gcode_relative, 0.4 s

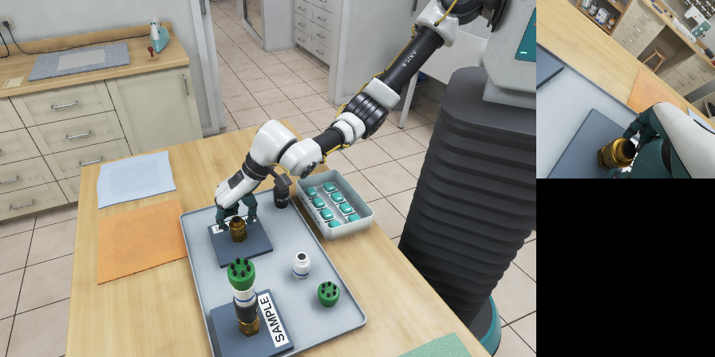R 547 -488 70, 0 -1 -100, 76 -65 0, 26, tips 15 18 124, 15 75 125, 7 43 70, -10 40 62, -21 39 56. Base. Camera 970 -123 656, -65 -42 -64, -51 86 -5

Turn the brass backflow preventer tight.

G91 G1 X-0.2 Y0.5 Z0.1 A0.0 B0.3 C38.1 S26.9
M100 (middle) 0.0 -0.1 1.1
M100 (ring) 0.1 -0.6 1.5
M100 (little) -0.4 -0.3 1.4
